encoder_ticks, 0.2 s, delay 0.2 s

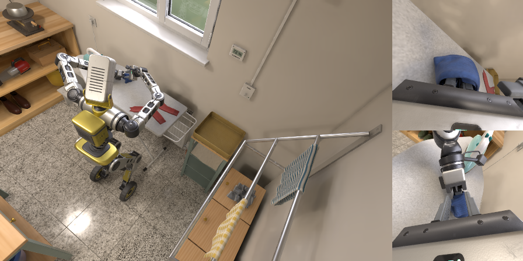R joints 93 1 -88 65 -60 47 -83, 497 205 986, 1 80 -60, 70 42 57, 33. L joints -58 119 36 108 164 0 164, 544 223 913, 69 -54 -48, -10 -73 68, 8. Torso joints 329. Base. Camera -514 -780 2195, 58 16 -80, 48 -86 18
3103,2063,1042,2783,1371,2578,1107,33,1384,3402,2454,3279,3910,2045,3917,8,329,0,0,2048

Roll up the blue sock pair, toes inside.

3088,2032,1040,2743,1374,2577,1107,33,1384,3402,2454,3279,3910,2045,3917,9,329,0,0,2048
